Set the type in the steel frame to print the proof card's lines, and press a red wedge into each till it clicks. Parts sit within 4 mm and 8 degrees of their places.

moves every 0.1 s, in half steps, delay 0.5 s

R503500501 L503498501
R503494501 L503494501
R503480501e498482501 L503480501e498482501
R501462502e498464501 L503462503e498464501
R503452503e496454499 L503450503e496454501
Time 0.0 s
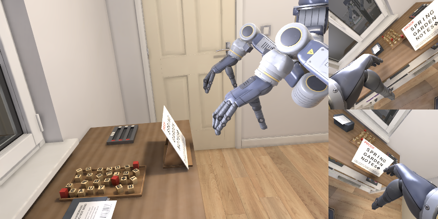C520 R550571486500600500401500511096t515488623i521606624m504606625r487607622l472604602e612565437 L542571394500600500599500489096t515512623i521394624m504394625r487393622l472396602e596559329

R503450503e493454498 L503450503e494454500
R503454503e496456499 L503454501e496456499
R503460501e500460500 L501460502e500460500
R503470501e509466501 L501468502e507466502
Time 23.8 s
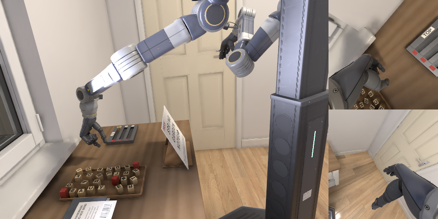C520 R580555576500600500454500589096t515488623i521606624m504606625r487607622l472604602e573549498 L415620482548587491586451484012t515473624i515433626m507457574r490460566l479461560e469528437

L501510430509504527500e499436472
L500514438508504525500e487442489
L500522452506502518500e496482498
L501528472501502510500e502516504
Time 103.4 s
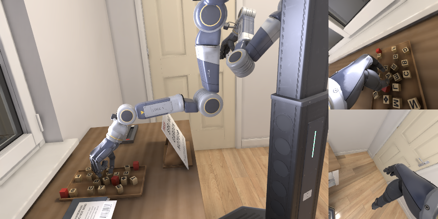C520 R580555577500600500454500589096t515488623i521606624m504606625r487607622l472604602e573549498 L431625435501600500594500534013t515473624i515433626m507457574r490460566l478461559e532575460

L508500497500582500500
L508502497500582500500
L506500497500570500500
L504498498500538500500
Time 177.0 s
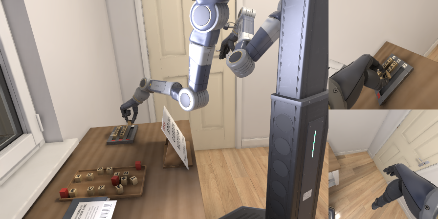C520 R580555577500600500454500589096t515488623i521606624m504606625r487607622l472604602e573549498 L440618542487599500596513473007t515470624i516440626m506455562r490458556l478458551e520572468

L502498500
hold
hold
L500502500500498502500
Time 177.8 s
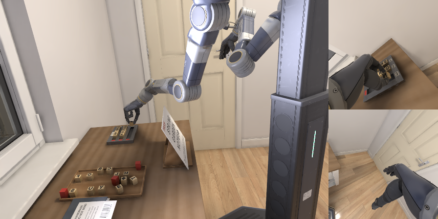C520 R580555577500600500454500589096t515488623i521606624m504606625r487607622l472604602e573549498 L440624550485599500599515497007t515470624i516440626m506455562r490458556l478458551e515568481

L500508502
L502506500
L504506500
L506504499
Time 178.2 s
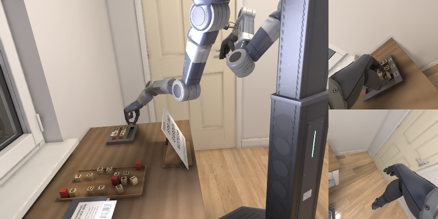C520 R580555577500600500454500589096t515488623i521606624m504606625r487607622l472604602e573549498 L440626550485599500599515500007t515470624i516440626m506455562r490458556l478458551e514567482

L504502500500500498500
L502504498499500490500
L496504498498500482500
L494506501500500480500
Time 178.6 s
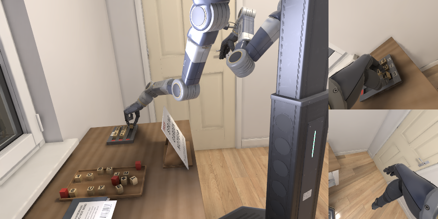C520 R580555577500600500454500589096t515488623i521606624m504606625r487607622l472604602e573549498 L439628550484599500599516501007t515470624i516440626m506455562r490458556l478458551e514567483

L494506503500500482500
L496504504499500490500
L500502504500500496500
L502502504
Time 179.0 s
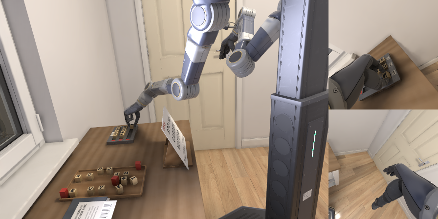C520 R580555577500600500454500589096t515488623i521606624m504606625r487607622l472604602e573549498 L440629550489599500599511500007t515469624i516440626m506455562r490458556l478458551e513566484

hold
hold
L502498500
hold
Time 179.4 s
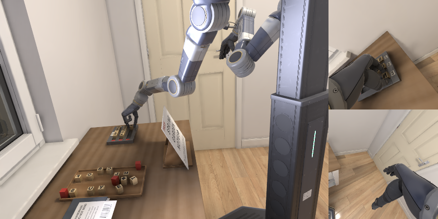C520 R580555576500600500454500589096t515488623i521606624m504606625r487607622l472604602e573549498 L439630551500600499600500501007t515470624i516441625m506455562r490458556l478458551e510563487

hold
hold
hold
hold
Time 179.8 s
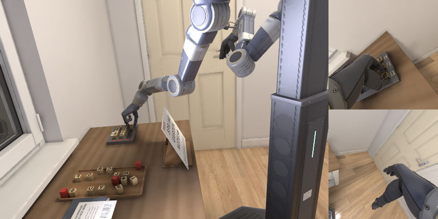C520 R580555577500600500454500589096t515488623i521606624m504606625r487607622l472604602e573549498 L439630551500600500600500500007t515470624i516441625m506455562r490458556l478458551e510563488

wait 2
Lt503485496i502515495r500499499
Lt502493498i501507498
Lt500501500i501500500r500501500
L502498498t500502500i500498500r500501501
Lt500502500i500497500
Lt500503500i499497500
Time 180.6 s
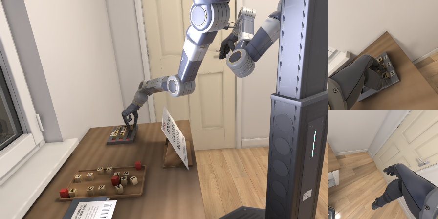C520 R580555577500600500454500589096t515488623i521606624m504606625r487607622l472604602e573549498 L439630551500600500600500500007t515470624i516441625m506455562r490458556l478458551e510563487

hold
Lt500501500i499497500
Lt500499500i499497500
Li499496500
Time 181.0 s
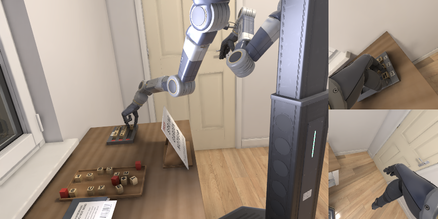C520 R580555577500600500454500589096t515488623i521606624m504606625r487607622l472604602e573549498 L439630551500600500600500500011t515473624i516439626m506455562r490458556l478458551e510563487

Li500496500
L502486498t500499500
L500468498i500496501
L494456474m500500501l500500501
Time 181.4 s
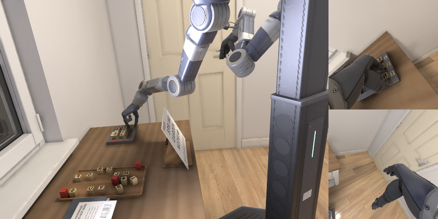C520 R580555577500600500454500589096t515488623i521606624m504606625r487607622l472604602e573549498 L439630551500600500600500500013t514475624i515438625m506455562r490458556l478458551e510563487

L486450435m500501505r500501504l500501501
L481462401500498500500m500501506l501502505
L475482384m500501504r500501507l501501503
L472496376m500502505l501502504
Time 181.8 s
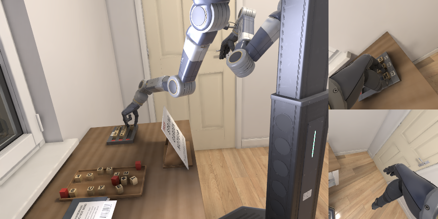C520 R580555577500600500454500589096t515488623i521606624m504606625r487607622l472604602e573549498 L439628551500600500600500500013t515473624i515434625m506455562r490458556l478458551e510563487

L472498374r500500504l501502503
L472500376500498500500m500501504l501501503
L472500376
L472498376m500499502r500500501
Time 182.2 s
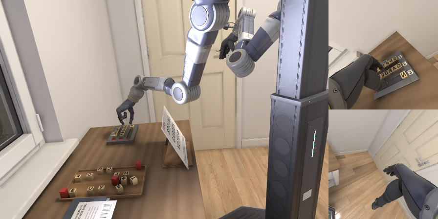C520 R580555577500600500454500589096t515488623i521606624m504606625r487607622l472604602e573549498 L435620536500600500600500501013t515473624i515433626m507456567r490459560l478460554e514568478

L472498376l500500501
L472498376
L472498376498498500500m500499501l500499501
L472498376
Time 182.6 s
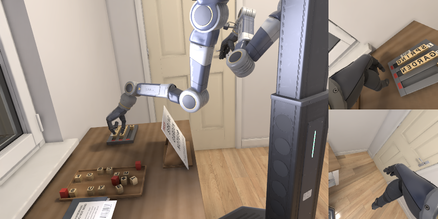C520 R580555577500600500454500589096t515488623i521606624m504606625r487607622l472604602e573549498 L428620505501600500600499502012t515473624i515433626m507458572r490459565l479462558e522573465

L472498376
L475502378500498502500
L475510386
L482522413
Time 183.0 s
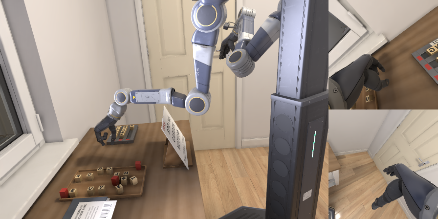C520 R580555576500600500454500589096t515488623i521606624m504606625r487607622l472604602e573549498 L421620478501600500600499503013t515473624i515433626m507457573r490460566l479461559e523573462

L491532451
L498528480
L501512494
hold
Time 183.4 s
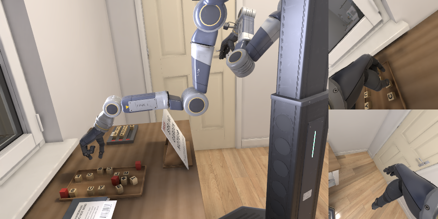C520 R580555577500600500454500589096t515488623i521606624m504606625r487607622l472604602e573549498 L416620455500600500600500504013t515473624i515433626m507456574r490460566l479461559e520573460

hold
hold
L500498498500506500500
L498502496500514500500
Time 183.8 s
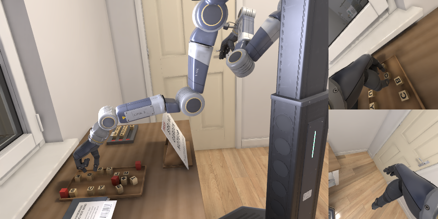C520 R580555577500600500454500589096t515488623i521606624m504606625r487607622l472604602e573549498 L413626445500600500600500504013t515473624i515433626m507456574r490460566l479461559e515572459

L495504494500516500500
L497506494500512500500
L500508498
L504510500
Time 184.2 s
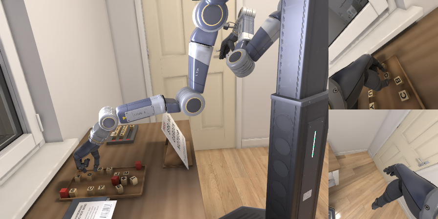C520 R580555577500600500454500589096t515488623i521606624m504606625r487607622l472604602e573549498 L413626445500600500600500503013t515473624i515433626m507456574r490460566l479461559e516572459

L504508500
L502510498
L502510498
hold
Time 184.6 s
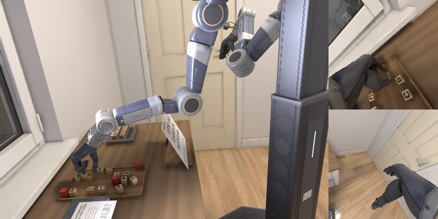C520 R580555576500600500454500589096t515488623i521606624m504606625r487607622l472604602e573549498 L412628444500600500600500493013t515473624i515433626m507456574r490460566l479461559e513571458

L504502500
hold
L502498500
hold
